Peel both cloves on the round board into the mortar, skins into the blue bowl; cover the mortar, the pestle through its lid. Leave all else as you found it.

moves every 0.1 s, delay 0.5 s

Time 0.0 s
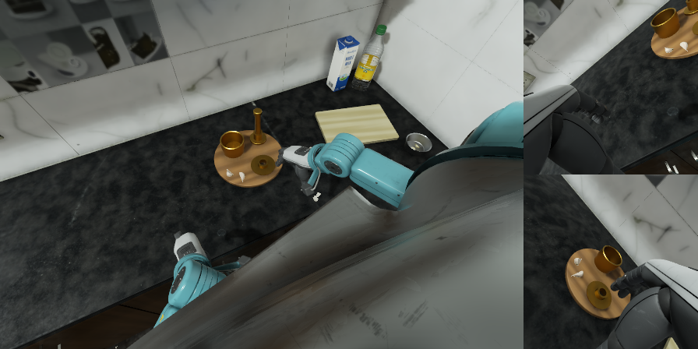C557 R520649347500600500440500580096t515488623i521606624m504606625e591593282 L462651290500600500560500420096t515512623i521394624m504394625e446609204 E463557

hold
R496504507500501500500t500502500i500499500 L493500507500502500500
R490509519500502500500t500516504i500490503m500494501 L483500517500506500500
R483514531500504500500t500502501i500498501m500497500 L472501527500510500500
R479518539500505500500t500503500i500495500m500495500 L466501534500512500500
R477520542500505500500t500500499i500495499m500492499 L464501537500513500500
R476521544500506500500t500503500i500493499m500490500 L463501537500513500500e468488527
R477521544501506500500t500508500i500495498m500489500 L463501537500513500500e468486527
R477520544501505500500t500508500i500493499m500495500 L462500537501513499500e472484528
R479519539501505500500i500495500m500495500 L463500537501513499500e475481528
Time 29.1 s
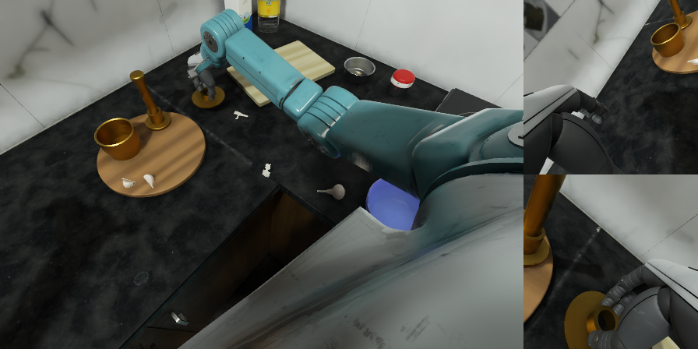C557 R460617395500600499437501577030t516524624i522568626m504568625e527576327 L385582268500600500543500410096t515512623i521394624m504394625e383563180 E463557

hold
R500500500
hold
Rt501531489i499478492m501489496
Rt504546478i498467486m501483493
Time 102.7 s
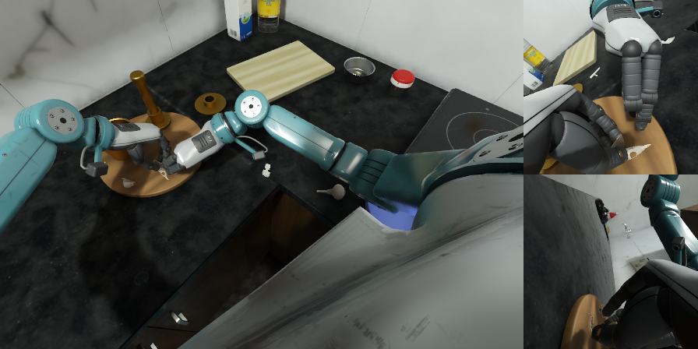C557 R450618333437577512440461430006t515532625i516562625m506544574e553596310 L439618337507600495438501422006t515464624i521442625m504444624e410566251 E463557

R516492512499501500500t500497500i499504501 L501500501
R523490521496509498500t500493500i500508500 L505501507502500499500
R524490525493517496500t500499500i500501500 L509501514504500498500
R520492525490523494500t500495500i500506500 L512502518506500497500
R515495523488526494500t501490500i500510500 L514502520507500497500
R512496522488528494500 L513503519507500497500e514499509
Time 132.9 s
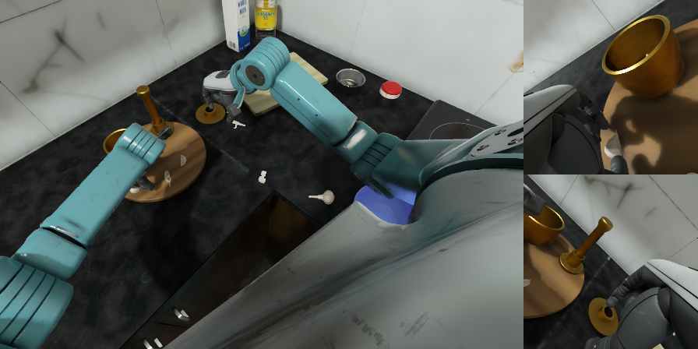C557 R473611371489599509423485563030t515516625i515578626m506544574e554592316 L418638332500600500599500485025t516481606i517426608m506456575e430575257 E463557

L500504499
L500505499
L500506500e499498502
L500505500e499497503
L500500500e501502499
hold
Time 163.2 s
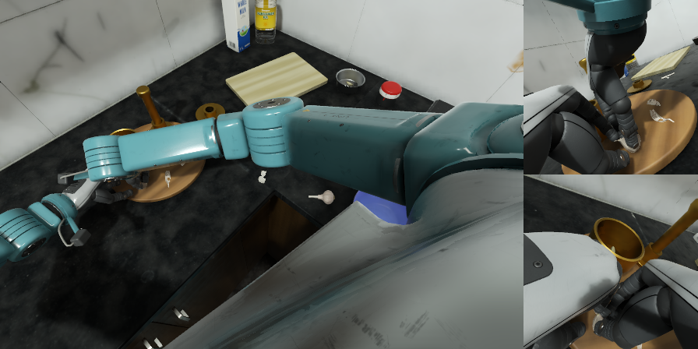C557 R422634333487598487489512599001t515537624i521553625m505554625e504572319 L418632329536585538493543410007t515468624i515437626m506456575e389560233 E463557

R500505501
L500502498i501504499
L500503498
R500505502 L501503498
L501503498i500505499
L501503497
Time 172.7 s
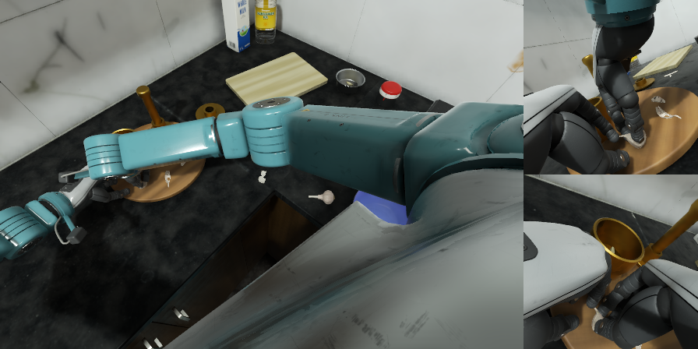C557 R422634333488598486489512599001t515538623i523554625m504555625e504572319 L415633331536585537493543410006t515469624i515439625m506456575e390560235 E463557

L502501501
R498504500
L501501500i500502499
Rt506522491i497485494 L500501500
hold
Li500502499
hold
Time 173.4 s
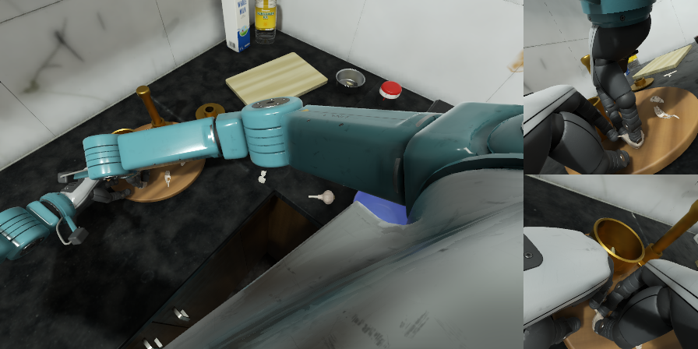C557 R422634333488598486489512599001t515538623i523554625m504555625e504572319 L416633331536585537493543410007t515468624i515437626m506456575e390560235 E463557

R499505500 Li500503499
L500500499
R499506500
L500500498
L500500498
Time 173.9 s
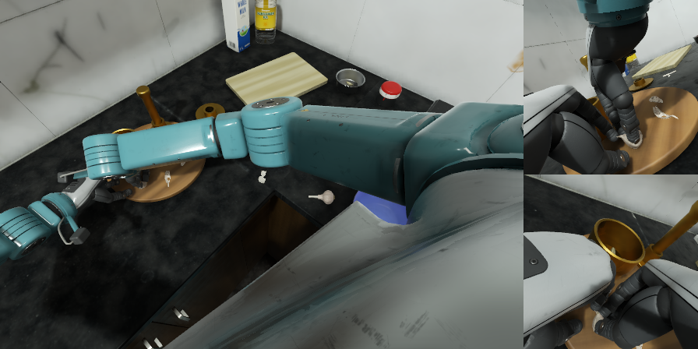C557 R422634333488598486489512599001t515538624i520554626m504555625e503572319 L416633331536585537493543410007t515469624i515437626m506456575e390561235 E463557

R500507500 L500501498i500504500
L501501498
L501501498i501505499
R499508500 L500501498
Li501506498
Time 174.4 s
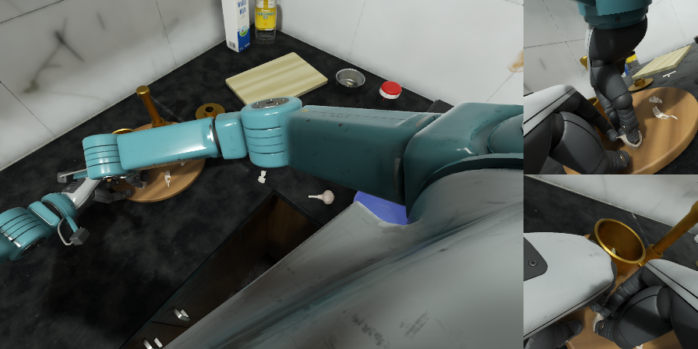C557 R422634333488598486489512599001t515538624i520553625m504555625e503572319 L416633330536585538493543410007t515469624i515437625m506456575e389561234 E463557

Rt503522491i500486493 Li501507498
hold
Li501507498
hold
R501507500t506523491i498489495 L500502499
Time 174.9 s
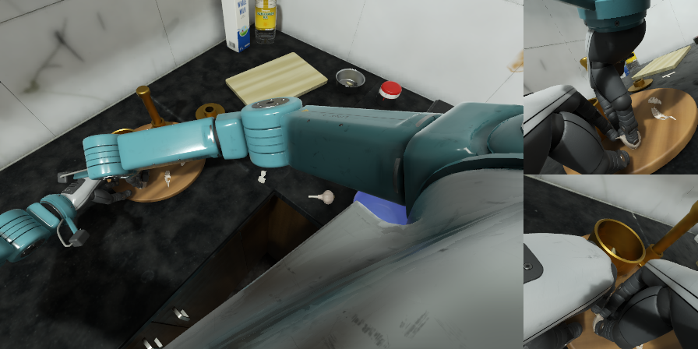C557 R422634333487598486489512599001t514538624i520553625m504555624e503572318 L417633330536585538493543410007t515469624i515436626m506456575e389561234 E463557

R502507501
R503507502 L501502500
hold
R503507502 L501502500
R503507503
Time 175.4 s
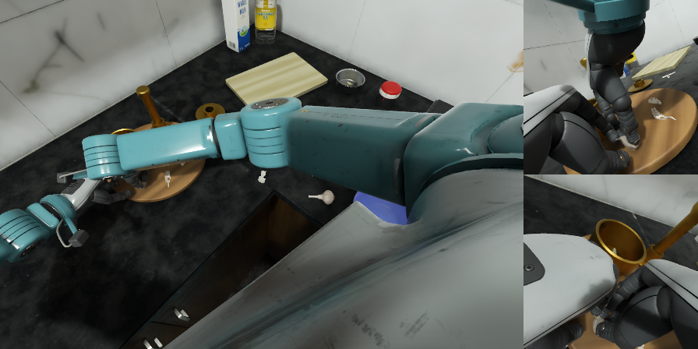C557 R422634333487598486489512599001t513537624i522551624m504555625e503572318 L417633329536585538493543410006t515469624i515439625m506456575e389561234 E463557

R504507503 L501502500i500503500
L502502500
hold
hold
Li500503499
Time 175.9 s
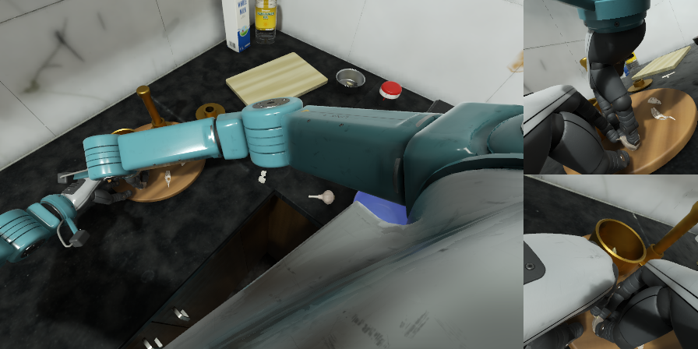C557 R422634333487598486488512599001t513537624i522551624m504555625e504572319 L417633329536585538493543410005t515469624i516440625m506456575e389561234 E463557

Rt506524490 Li500502499
hold
R503508503
hold
R503509502 Li500502499
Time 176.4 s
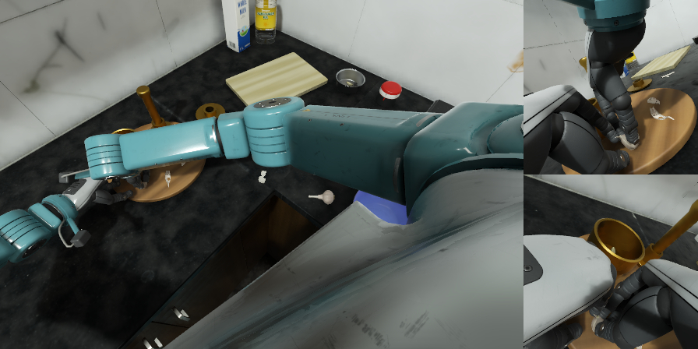C557 R422634333487598486489512599001t514537624i522551624m504555625e504572319 L417633329536585538493543410006t515469624i515439626m506456575e389561234 E463557

L501501499
R503510502
hold
Rt504523491i498488495 L501501500
R503511503
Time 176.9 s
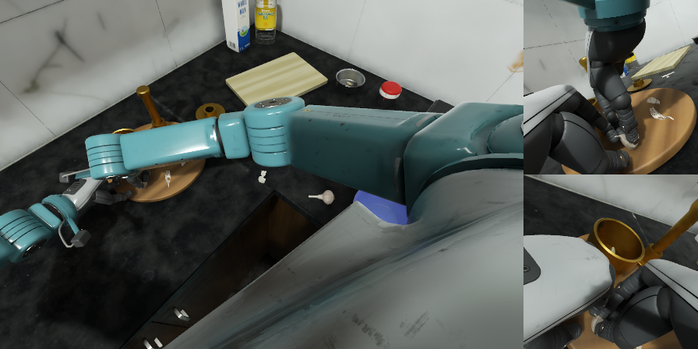C557 R423634333487598486488512599001t514537624i522551624m504555624e504572319 L417633329536585538493543410006t515469624i515439625m506456575e389561234 E463557

L501501500
hold
Li500503500
hold
hold
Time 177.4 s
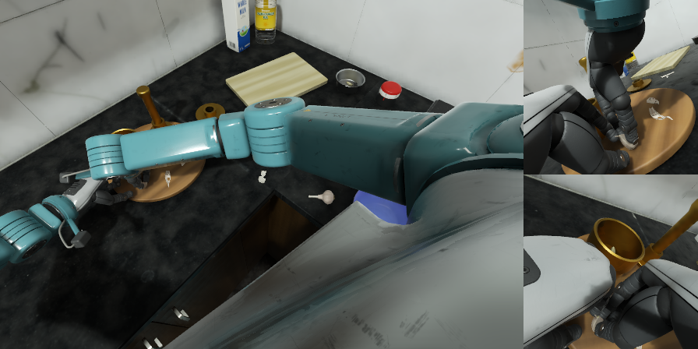C557 R422634333487598486488512599001t513537624i521551624m504555624e505572319 L418633329536585538493543410006t515469624i515438625m506456575e389561233 E463557

Rt505528488i500486493m501492497 L501501499
R503510503t506534483i499481490m501490495 L501501498
R503509502t506535483 Li501504499
R501507501i495485492m500490495 L500502498
R498500500t507522488i498491494 L499500498i500499500
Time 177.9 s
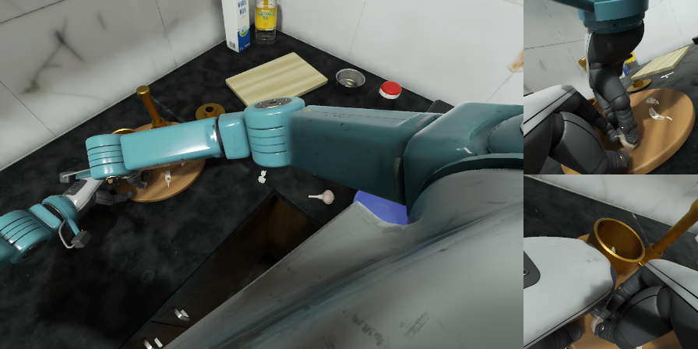C557 R422634333487598486488512599001t513536624i520551624m504554624e504572319 L418633329536585538493543410006t515469624i515438626m506456575e389561233 E463557

R499499500i499490494m501490496 L500499497
Li499497500
Rm501489495
hold
R500500500i499489494 L500500500
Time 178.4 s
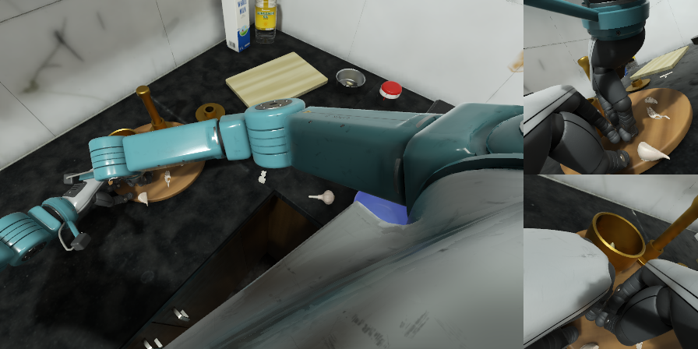C557 R424636333488598486489513599000t511549620i520542621m504553624e505573319 L418633328536585537493543410005t515469624i516441625m506456575e389561232 E463557

Rt507517491i499492496m501490495
Rt505510495i501497499m501493497
Rt504506497i501500500m501495498 L499500500t500504500i500496500
R500497500t503498500i501506503m500501500 L497498500t500505500i500495500
R501493501t501484503i502517505m499510501 L494496500i500495500
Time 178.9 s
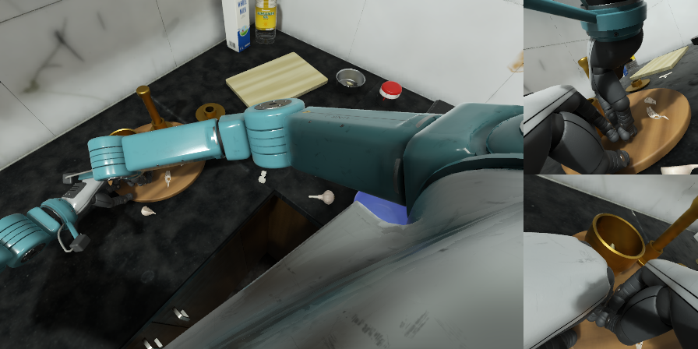C557 R423636334488598486489512599000t511550620i520542620m503554625e505573319 L418633327536585537493543410006t515469624i515438625m506456575e388561231 E463557

R506487503t501476503i503524504m499515501 L494496500
R512484507t501476504i503523504m501513501 L497496499499501501500
R518483512501498499500t501487502i500513501 L501496497497505505500
R524484517502495499500i498505500 L504497495494508509500
R532488523504491499500 L507498493492510511500
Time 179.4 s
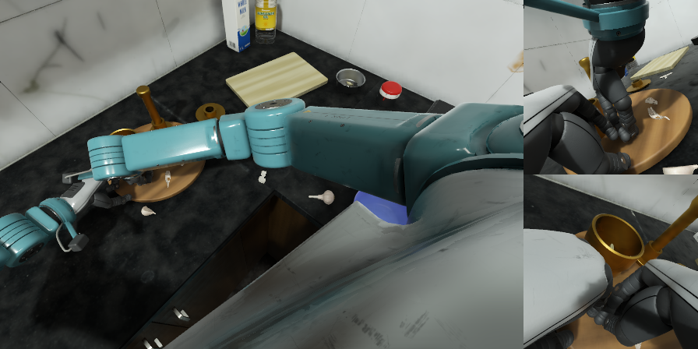C557 R424634334488598486489512599000t512547620i522547623m503557625e505572319 L417632327536585538493543410012t515473624i515434625m506456575e388560231 E463557

R539492529505488499500t501500500i498500499e545492526 L507497492491511512500
R542495532506486498500e549489525 L507497492491512513500
R542495533506485498500e550488521 L506497492492512513500
R542495532506485498500t501500501i499500500m500499499e550489516 L506498492492511512500
R542494532507486498500e550487512 L507498492491511512500
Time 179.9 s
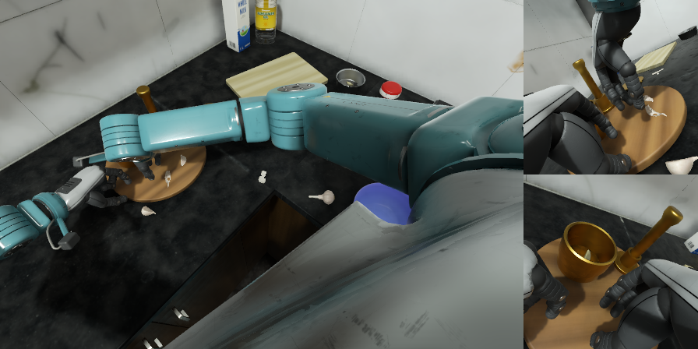C557 R434626341489599489483509598031t513524624i523570626m504570626e517570328 L417631325530591528480535408014t515473624i515433625m506456575e387551235 E463557

R542495531507487498500e548486508 L509499492491511512500e519474522
R540495530506487499500e545485505 L511501493492510512500e515483515
R535495527505488499500e539486502 L514504495495507508500e512493511
R528496522504490499500e530488500 L516506498497504504500e511498510
R517498512 L512505499498502502500e507501507
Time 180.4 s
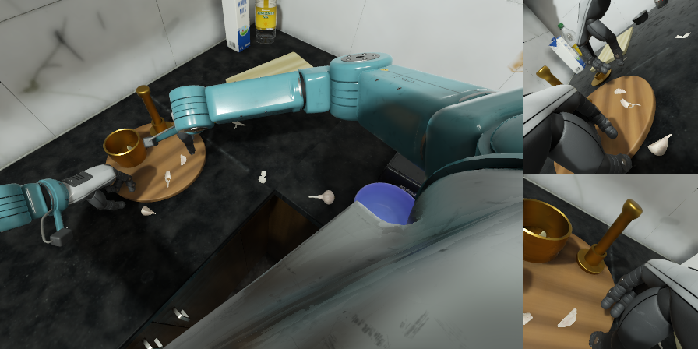C557 R454623356493600498460499592031t514524624i521570625m504569625e538566337 L420629320514598511458517411014t515473624i515433625m506456575e391537244 E463557

R506500504 Le503501503
hold
hold
R500501500
hold
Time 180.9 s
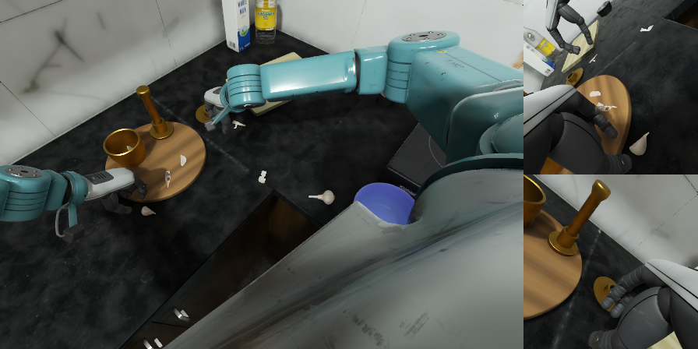C557 R472621371495600507442492581030t515524625i521570626m504569625e559559339 L426631317500600500445500417014t515473624i515433625m506456575e398529253 E463557

hold
Lt500504501i499494502
Lt500516502i499482502
Lt500529501i500471500
Lt501532498i501470497
Lt501523496
Lt500512497
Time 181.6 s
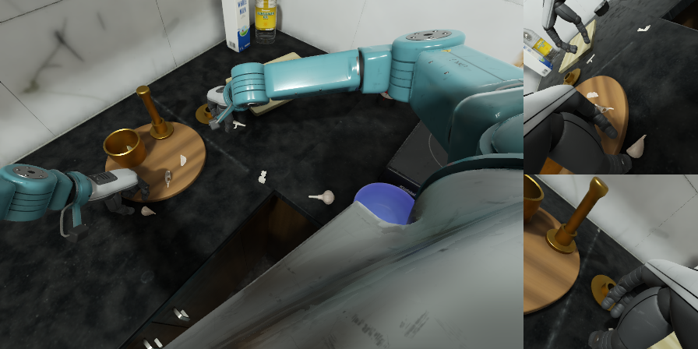C557 R473621371495600507442492581030t515524625i521570626m504569625e561558339 L426631317500600500445500417014t515473624i515432625m506456575e399529253 E463557

hold
hold
Li500499500
L500501500t500491501i499505501
L500504500t500488501i499510501
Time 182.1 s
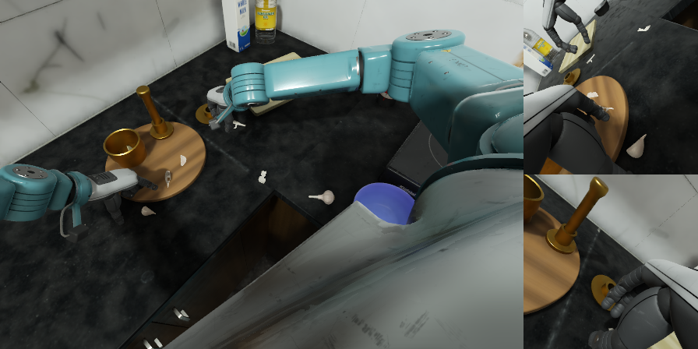C557 R473621371495600507442492581030t515524625i521570626m504569625e561558339 L426631317500600500445500417066t515507624i515397625m506456575e399529253 E463557

L500506500t500487501i500512501
L500507500t500490497i500509498
L500507500t500489491i500509490
L500507499t501487483i501511483
L499507499i501511485
L499507500t500490491i501510492
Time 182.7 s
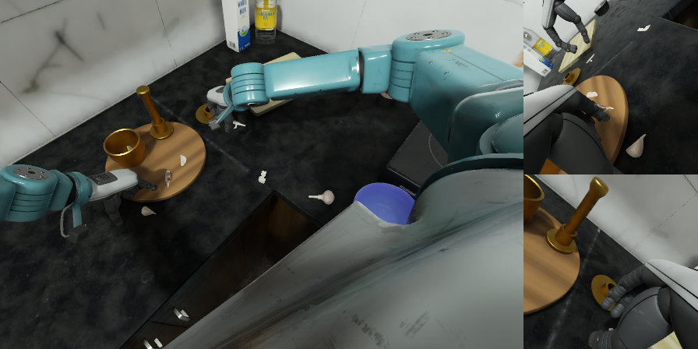C557 R473621371495600507442492581030t515524625i521570626m504569625e561558339 L426632317500600500445500417057t515502624i515404626m506456575e399531253 E463557

L500507500t500490497i501510498
L500507500t500494499i500501499
L500505500t501489497i502510496m500500498
L500503500t500501500i500504500m499500500
Lt500501500i500503501
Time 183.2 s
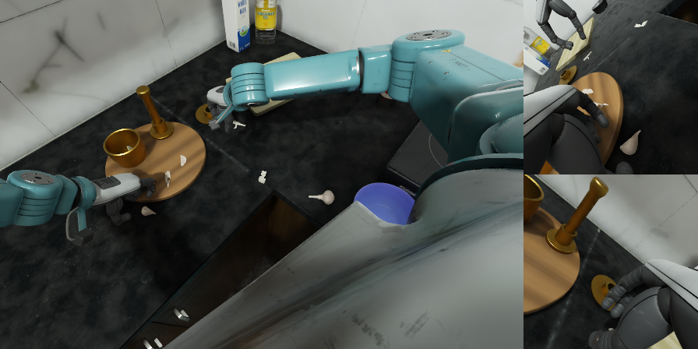C557 R473621371495600507442492581030t515524625i521570626m504569625e561558339 L426636317500600500445500417030t516484608i516423609m506456575e399534253 E463557

Lt501501500m500500501
Lt501490496i502511495m501500498
Lt500499500i500499500m501500500
Lt500501501i500497501
Lm500500501
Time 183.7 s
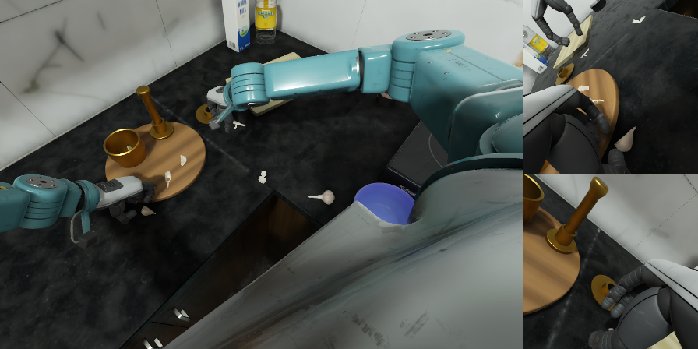C557 R473621371495600507442492581030t515524625i521570626m504569625e561558339 L426638317500600500445500417013t517473606i518434606m506456574e399536254 E463557

L500499500
hold
hold
hold
L502504497502499503500
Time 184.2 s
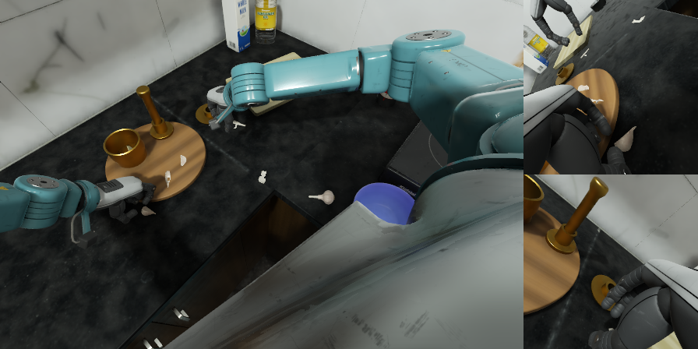C557 R473621371495600507442492581030t515524625i521570626m504569625e561558339 L426639317500600500445500417012t517472605i518434607m507457574e399536254 E463557

L504507496504499505500
L504510496503499504500
L501510499
L500508500
hold
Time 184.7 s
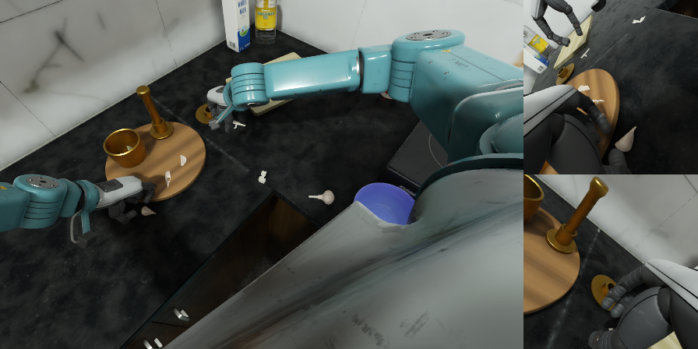C557 R473621371495600507442492581030t515524625i521570626m504569625e561558339 L426639317498600501445500416014t517474606i518433608m507457574e399536253 E463557

L500502500500500501500i499499501
hold
hold
L499502500
L499504500499500500500i499498501
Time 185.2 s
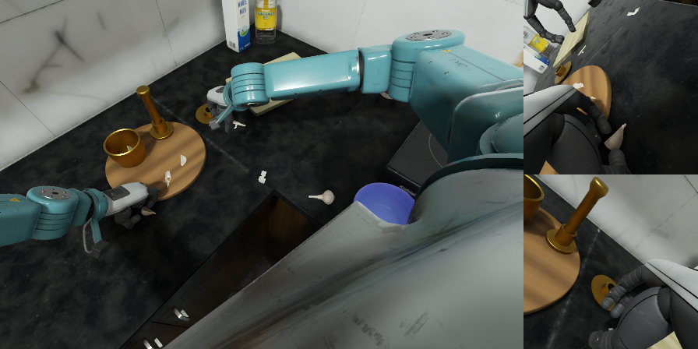C557 R473621371495600507442492581030t515524625i521570626m504569625e561558339 L427642316495600504446501416013t517474606i518433607m507457574e398539253 E463557

L498507501
L500500500500500500500
L499500500499500501500
hold
hold
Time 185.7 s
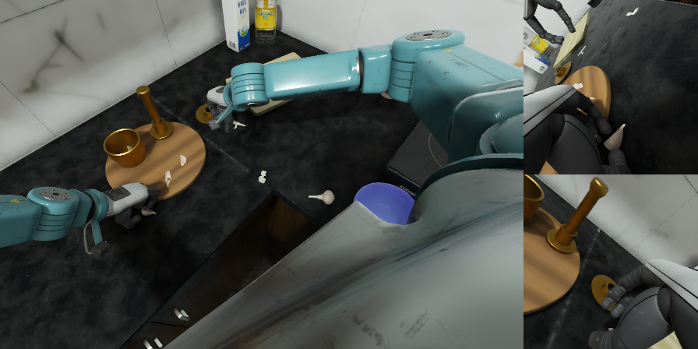C557 R473621371495600507442492581030t515524625i521570626m504569625e561558339 L427642316494600505446501416013t517474606i517433607m507457574e398539252 E463557

hold
hold
hold
L498501501499500500500t500495500i500505500
L498500501
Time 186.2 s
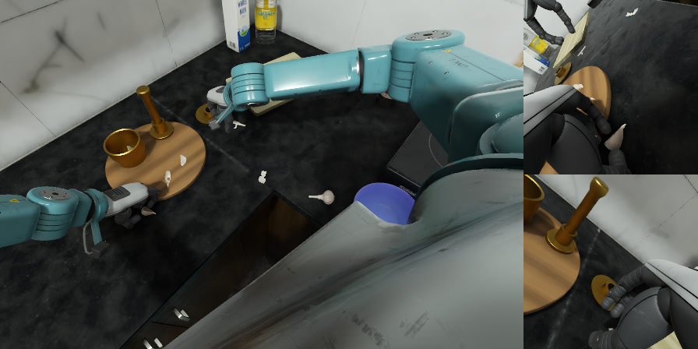C557 R473621371495600507442492581030t515524625i521570626m504569625e561558339 L427642316494600505445501416014t517474606i517433608m507457574e398539252 E463557

Li500505500
Li500505500
Lt500499500i500505500
Lt501498500i501505500
Lt501497500i501505500
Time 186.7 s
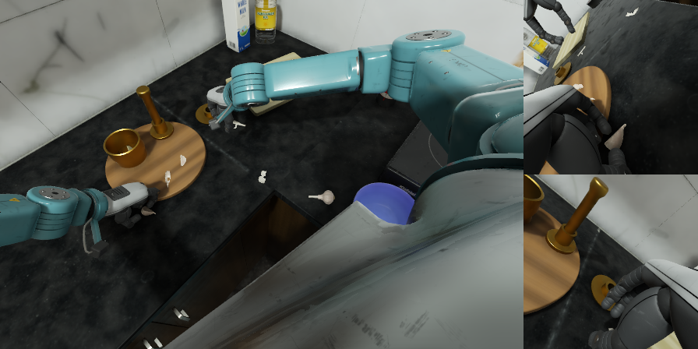C557 R473621371495600507442492581030t515524625i521570626m504569625e561558339 L427642316494600504445500416010t517471606i517435608m507457574e398539253 E463557

Lt500498500i500503500
Lt500499499i500502499m500500499
Li500502498m500500497
Lt500498498i501503498
Lt500497498m500500497
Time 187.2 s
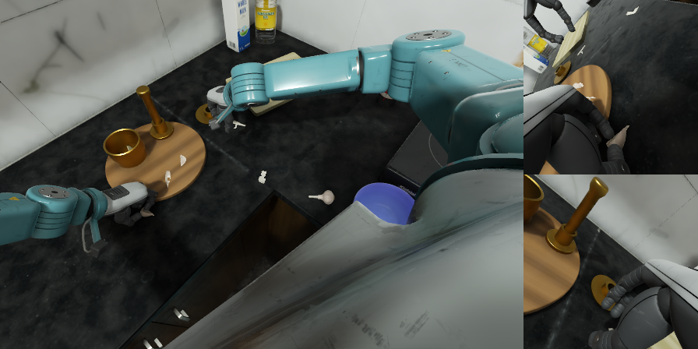C557 R473621371495600507442492581030t515524625i521570626m504569625e561558339 L426642316494600504445500416003t518468606i518442608m507457574e399539253 E463557

Lt500497499i500502500m500500497
hold
hold
hold
L500501500
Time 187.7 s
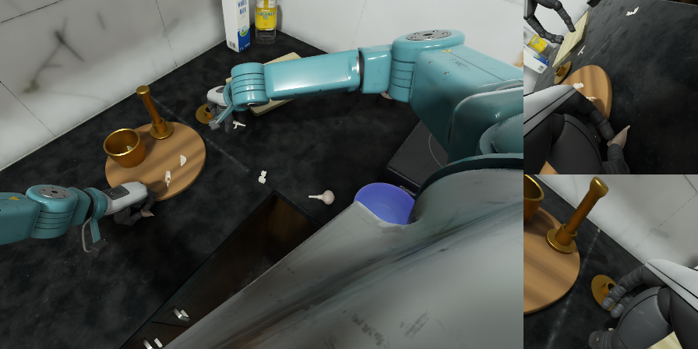C557 R473621371495600507442492581030t515524625i521570626m504569625e561558339 L426642316494600504445500416002t518467606i519444607m507457571e399539253 E463557

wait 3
L500500500
hold
Lt500497498i500501500
Li500501500
hold
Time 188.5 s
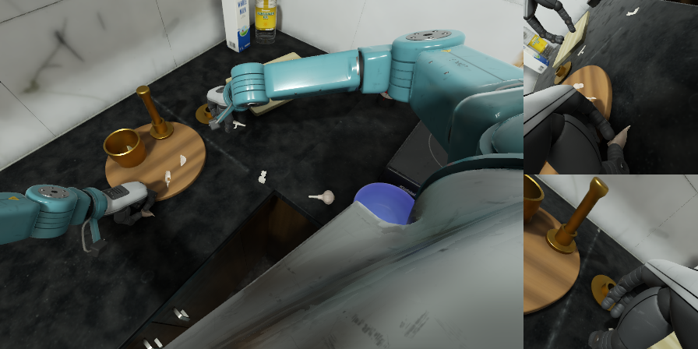C557 R473621371495600507442492581030t515524625i521570626m504569625e561558339 L426642316494600504445500416002t518467607i519444607m507457569e399539253 E463557

L500501500
hold
hold
hold
hold
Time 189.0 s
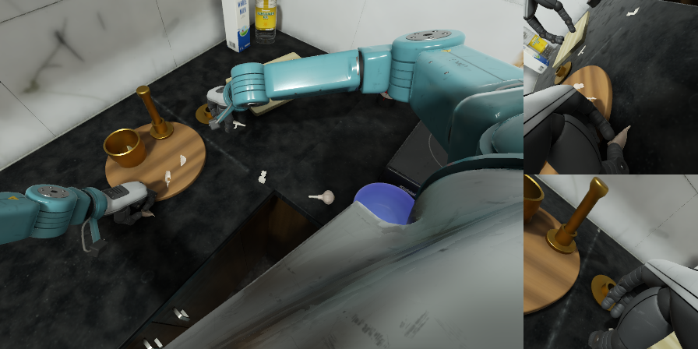C557 R473621371495600507442492581030t515524625i521570626m504569625e561558339 L426642316494600504445500416001t518466607i519444607m507457569e399538253 E463557

hold
L500500500
hold
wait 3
Li500502500
hold
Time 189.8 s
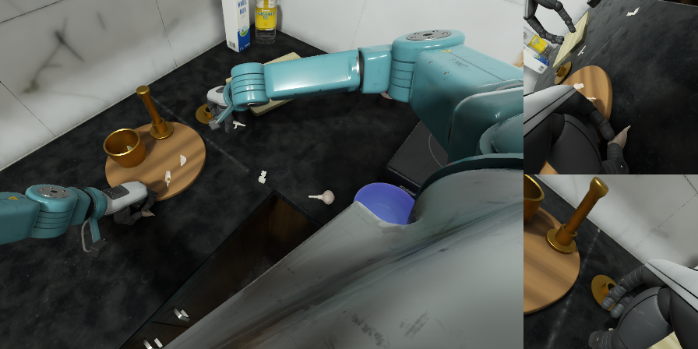C557 R473621371495600507442492581030t515524625i521570626m504569625e561558339 L427641316494600504445500416001t518466607i519444608m507457569e399538253 E463557

hold
hold
hold
hold
hold
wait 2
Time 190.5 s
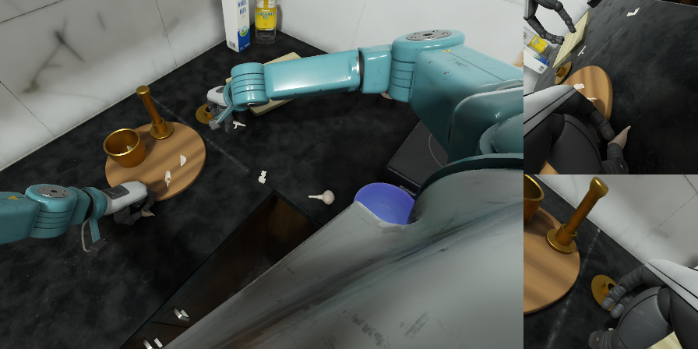C557 R473621371495600507442492581030t515524625i521570626m504569625e561558339 L427641316494600504445500416001t518466607i519444608m507457569e399538253 E463557

L500501500
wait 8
L499501498t500499499i500501500
L498501496t500499500i500501500
L497502495t500501500i500499500
L496502495499500500500t500502500i500498500
L496504495497500497500t500503500i500497500
L496504496496500495500t500503500i499497500
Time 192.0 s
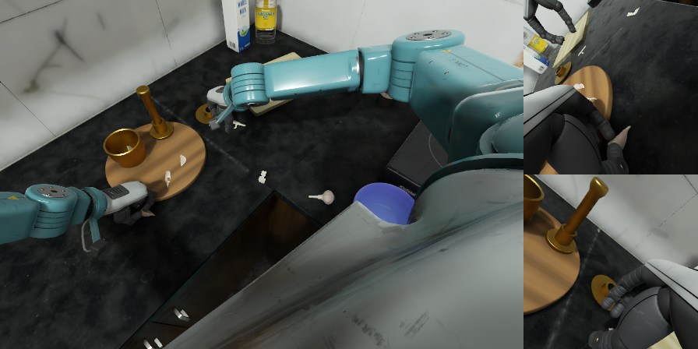C557 R473621371495600507442492581030t515524625i521570626m504569625e561558339 L427641316494600504445500416001t518466607i519444608m507457569e399538253 E463557

L496504497497500495500t500508501i499490500m500500502
L496504497t500509502i499490500m500500504
Lt500504500i499494500
Lt500499499m499500503
Lt500497499i500501500
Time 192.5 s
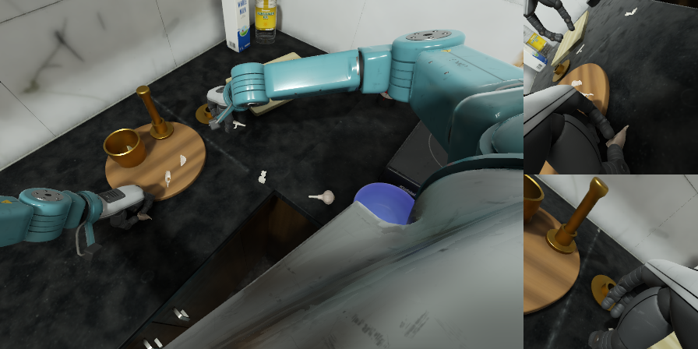C557 R473621371495600507442492581030t515524625i521570626m504569625e561558339 L425642314497600501445499416004t517468606i519442607m507457569e397538252 E463557

hold
Lm500500501
L501500500
L503501500501499500500
L504503500
